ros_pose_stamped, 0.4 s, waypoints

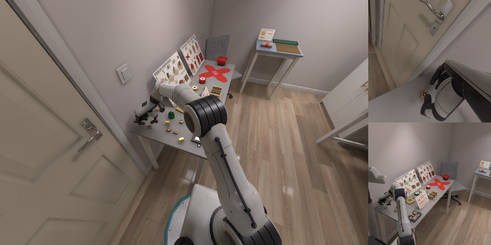R 443 591 53, 0 0 -100, -47 88 0, 19, tips 24 38 154, 24 95 156, 9 62 105, -14 57 94, -31 56 85. Base. Camera 14 184 721, 60 21 -77, 33 -95 0
pose: {position: {x: 0.4425, y: 0.5908, z: 0.0526}, orientation: {x: 0.243, y: -0.970, z: 0.000, w: 0.001}}
gripper: {position: 0.0189}
thumb: {thumb_x: 0.0242, thumb_y: 0.0380, thumb_z: 0.1542}
index: {index_x: 0.0243, index_y: 0.0946, index_z: 0.1563}
middle: {middle_x: 0.0089, middle_y: 0.0618, middle_z: 0.1050}
ring: {ring_x: -0.0141, ring_y: 0.0570, ring_z: 0.0939}
little: {little_x: -0.0305, little_y: 0.0557, little_z: 0.0850}
base: {forward: 0.0000, left: 0.0000, turn_left: 0.000}

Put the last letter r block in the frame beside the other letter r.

pose: {position: {x: 0.4438, y: 0.5937, z: 0.0166}, orientation: {x: 0.300, y: -0.954, z: 0.002, w: 0.000}}
gripper: {position: 0.0193}
thumb: {thumb_x: 0.0243, thumb_y: 0.0381, thumb_z: 0.1542}
index: {index_x: 0.0243, index_y: 0.0945, index_z: 0.1563}
middle: {middle_x: 0.0089, middle_y: 0.0619, middle_z: 0.1052}
ring: {ring_x: -0.0142, ring_y: 0.0570, ring_z: 0.0940}
little: {little_x: -0.0302, little_y: 0.0558, little_z: 0.0850}
base: {forward: -0.0001, left: 0.0001, turn_left: 0.000}
